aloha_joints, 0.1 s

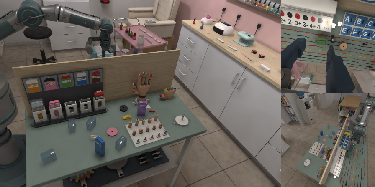R joints 16 54 53 2 74 -89, 728 -194 192, 1 4 -100, -95 30 1, 63. Torso joints 157. Base. Camera 214 -1207 878, 50 59 -63, 82 -57 12
[0.284, 0.937, 0.919, 0.038, 1.286, -1.558, 0.70, 0.157, 0.000, 0.000, 0.000]

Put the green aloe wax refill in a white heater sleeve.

[0.276, 0.979, 0.903, 0.036, 1.268, -1.759, 0.70, 0.157, 0.000, 0.000, 0.000]
